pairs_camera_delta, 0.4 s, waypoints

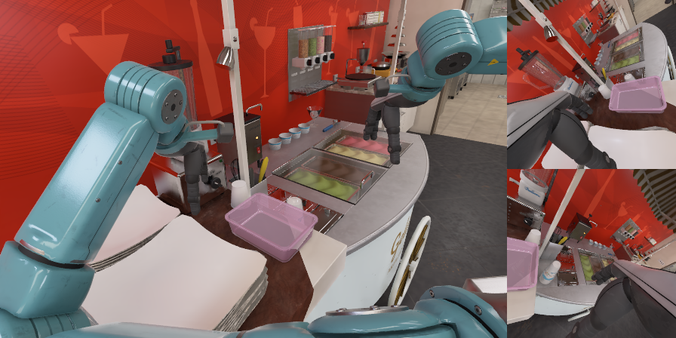R 261 -48 568, 7 88 48, -4 -48 88, 96, tips 15 -12 123, 21 106 124, 4 106 125. L -100 38 505, 7 88 47, 6 47 -88, 87, tips 15 5 124, 21 -97 126, 4 -99 125. Camera 521, -7 -88 -48

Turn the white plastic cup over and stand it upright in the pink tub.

R: position x=+0 y=+0 z=+1 | L: position x=+16 y=-15 z=+94 rotation rx=+0.3 ry=-3.3 rz=-1.8 grip=-22 thumb thumb_x=+0 thumb_y=-17 thumb_z=+1 index index_x=+0 index_y=+12 index_z=+1 middle middle_x=+0 middle_y=+9 middle_z=+0
